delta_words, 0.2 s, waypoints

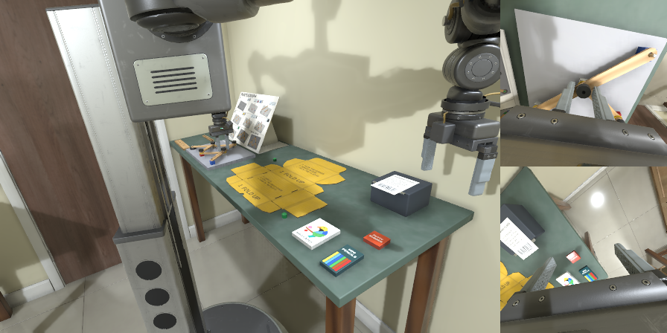R 380 261 488, 0 100 0, 13 0 -99, 110. L -173 406 1258, 0 100 0, -91 0 -42, 33. Base. Camera 1261, -4 38 92, 100 10 0

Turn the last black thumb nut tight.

R right 0 L right 0 ccw 22 B500500500
